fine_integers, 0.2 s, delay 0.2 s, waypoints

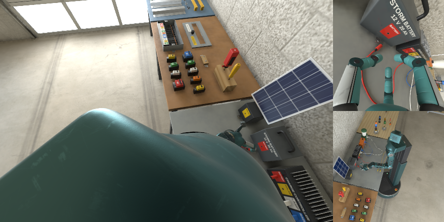R 416 -199 71, 31 -79 -53, -71 -56 42, 32, tips 0 -25 152, 21 12 152, -21 12 152. Base. Head 41 64. Camera 76 41 720, 33 29 -90, 66 -75 0
41647,-19909,7073,21191,-7434,8145,3215,0,-2462,15248,2097,1211,15246,-2103,1214,15206,0,0,0,7227,11203

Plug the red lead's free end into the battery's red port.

42684,-20446,6659,21249,-7347,8188,2416,0,-1966,15249,1711,919,15250,-1708,1017,15208,-1,-1,5,7142,11204
